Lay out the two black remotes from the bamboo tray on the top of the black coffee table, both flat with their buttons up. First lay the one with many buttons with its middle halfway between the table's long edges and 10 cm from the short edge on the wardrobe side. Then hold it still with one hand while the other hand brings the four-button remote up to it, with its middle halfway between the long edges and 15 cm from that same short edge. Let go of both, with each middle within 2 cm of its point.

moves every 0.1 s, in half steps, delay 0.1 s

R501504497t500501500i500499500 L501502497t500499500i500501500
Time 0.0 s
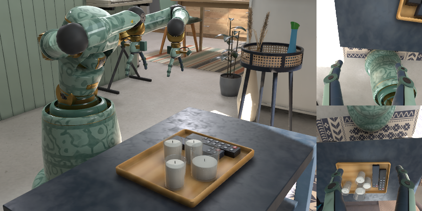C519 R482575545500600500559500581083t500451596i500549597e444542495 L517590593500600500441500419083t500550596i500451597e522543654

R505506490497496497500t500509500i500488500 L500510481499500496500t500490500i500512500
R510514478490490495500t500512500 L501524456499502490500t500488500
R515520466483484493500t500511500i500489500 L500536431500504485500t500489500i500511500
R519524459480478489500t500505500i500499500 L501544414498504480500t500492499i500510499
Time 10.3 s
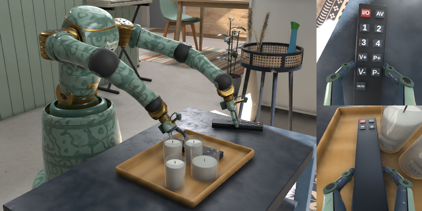C519 R521634522558571460443500418044t500472596i500526597e463562507 L575635569534594492478500402039t500525596i500475596e528578621

Rt500524493i500466486
Rt500535483i500452466
Rt500538478i500452459
R501500497499500498500t500540476i500452458
R502482499495500491500
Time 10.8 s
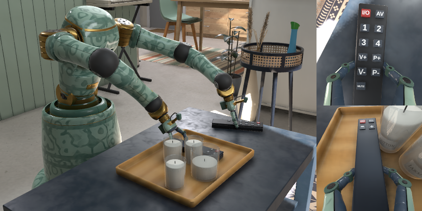C519 R521634522558571460443500418039t500475596i500525596e463562507 L575635569534594492478500402039t500525596i500475596e528578621

R502462499489500485500
R507452502485498479500
R518452509485494479500
R545468524491484486500
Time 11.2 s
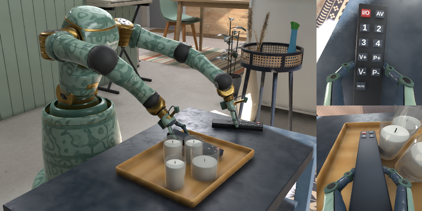C519 R521626522566561456444500417039t500475596i500525596e462559507 L575635569534594492478500402039t500525596i500475596e528578621

R573488538496476493500
R585500545499472496500
R588504546500470500500
R586506547500470500500
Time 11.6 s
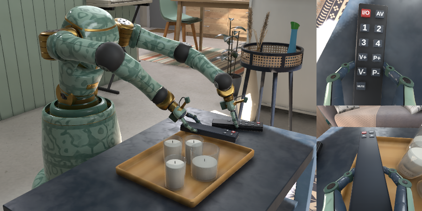C519 R535621530576554465458500409039t500475596i500525596e467559513 L575635569534594492478500402039t500525596i500475596e528578621

R580512549500474500500
R563528550500480500500
R543542550500488500500
R525548549
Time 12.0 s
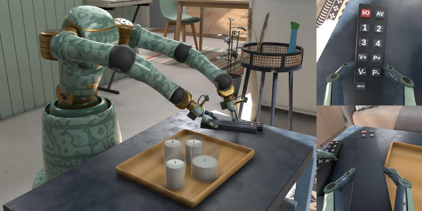C519 R552624542582554480477500403039t500475596i500525596e474564525 L575635569534594492478500402039t500525596i500475596e528578621

R516548545
R512538538
R509524531
R509518522
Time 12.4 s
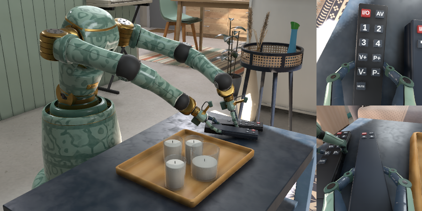C519 R556633553582554482478500402039t500475596i500525596e477573536 L575635569534594492478500402039t500525596i500475596e528578621

R506516513
R504512505
hold
R502504499
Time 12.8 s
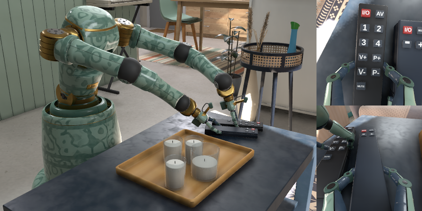C519 R556635556582554482478500402039t500475596i500524596e477576540 L575635569534594492478500402039t500525596i500475596e528578621

hold
R504504499t500532485i500457472 Lt500468485i500543472
Rt500512498i500480495 Lt500488497i500520495
Rt500499500i500501500 Lt500501500i500499500
Rt500497500i500503500 Lt500503500i500497500
Rt500496500i500503500 Lt500503500i500496500
Lt500502500
Rt500499500
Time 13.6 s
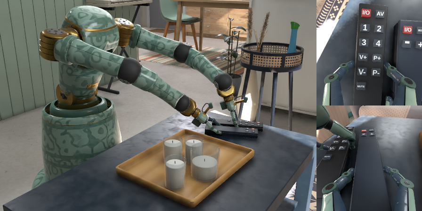C519 R556635556582554482478500402047t500470596i500528596e477576540 L575635569534594492478500402047t500529596i500471596e528579621

Ri500501500
R502502499i500501500 L503500497
R502486499e500482481 L503484497
R501466496 L500466500
R489454491 L493454511
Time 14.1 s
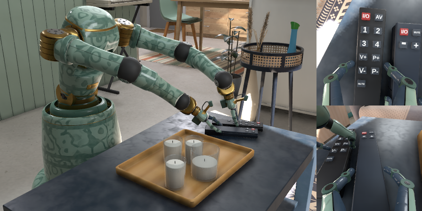C519 R556633556582554482478500402048t500470596i500529596e477575538 L575632569534594492478500402048t500530596i500471596e528578622

R476446484 L486446523
R463442476t500500501 L478442536
R451442469 L470442547
R446442466 L468442552e493460580
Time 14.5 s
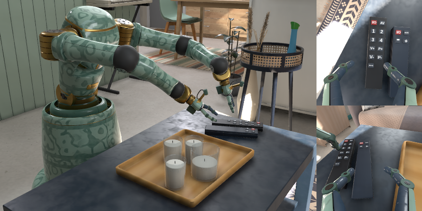C519 R549620552582554482478500402048t500470596i500529596e476564528 L570619576534594492478500402048t500530596i500471596e529573631

R448446468 L467444550
R459458475 L473456540
R471470482 L482470529
R486486490 L491486513
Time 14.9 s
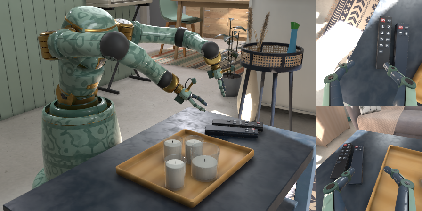C519 R539608546582554482478500402048t500470597i500529596e470551516 L563608586534594492478500402048t500530596i500471596e527566645

hold
R501504497
hold
hold
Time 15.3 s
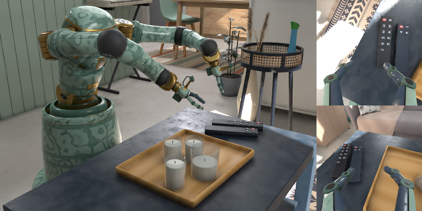C519 R538607545582554482478500402048t500470597i500529596e468549514 L563606587534594492478500402048t500530596i500471596e526565647

hold
hold
hold
hold
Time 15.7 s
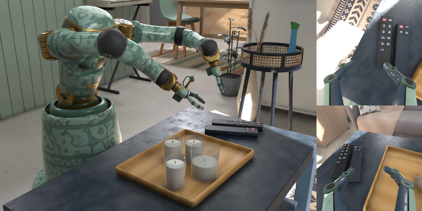C519 R538607545582554482478500402048t500470597i500529596e468549514 L563606587534594492478500402048t500530596i500471596e526565647

done
